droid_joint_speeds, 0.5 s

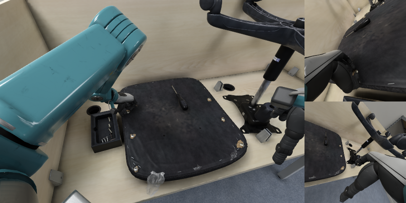R joints 116 33 -85 128 -106 96 -86, 426 -85 345, 0 0 -100, 100 0 0, 96, tips 15 -12 123, 21 106 124, 4 106 125. L joints 111 0 143 99 128 55 47, 506 391 65, 1 -1 -100, -98 19 -1, 6, tips 17 -32 106, 18 -61 107, 6 -44 67. Torso joints 286. Camera 147 42 596, 62 37 -69, 51 -86 0

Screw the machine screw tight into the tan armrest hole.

[0.00, 0.00, 0.00, 0.00, 0.00, 0.00, 0.00, 0.00, 0.000, 0.000, 0.000, 0.000, 0.000, 0.000, 0.000, 0.000, 0.000, 0.04, -0.38, 0.10, 0.23, 0.93, -0.67, 0.56, 1.00, 0.000, -0.008, 0.002, 0.001, 0.010, 0.001, 0.000, 0.002, 0.014, -0.001]
